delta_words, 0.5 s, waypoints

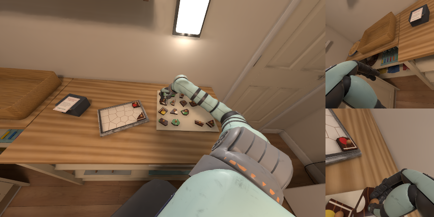R 54 488 530, 1 100 0, -62 1 79, 7, tips 13 29 104, 20 47 105, 5 49 105. L -519 275 -130, 0 100 0, 67 0 -74, 81, tips 13 10 103, 18 -89 104, 3 -90 105. Base. Head -42 42. Camera 577, 7 73 68, 100 -9 0

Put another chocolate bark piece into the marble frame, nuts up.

R left 107 near 23 ccw 21 close 7t499510497i498495498m500495498 L right 0 B500500500 E500500
